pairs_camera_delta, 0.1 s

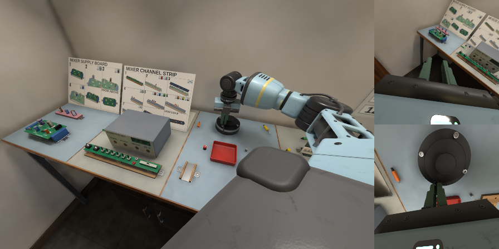R 182 -15 723, 1 77 64, 98 12 -16, 4. L -565 180 207, -29 -24 93, 95 -20 24, 25. Base. Head -40 40. Camera 533, 0 -77 -64

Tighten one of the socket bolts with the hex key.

R: position x=-1 y=+0 z=+0 rotation rx=+0.3 ry=+20.3 rz=+17.0 grip=-4 | head pan=+0.2 tilt=+0.0
